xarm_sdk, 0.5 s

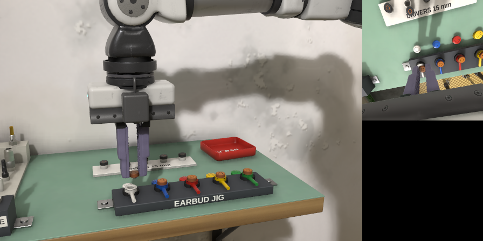R 650 170 52, 0 0 -100, -25 -97 0, 14. Camera 224 341 240, 83 -49 -25, -51 -86 0
arm.set_servo_cartesian([650.0, 170.1, 51.8, -179.8, -0.2, -14.4])
arm.set_gripper_position(105)

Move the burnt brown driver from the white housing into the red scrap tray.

arm.set_servo_cartesian([696.9, 69.0, 61.1, -179.6, -0.1, -12.8])
arm.set_gripper_position(78)
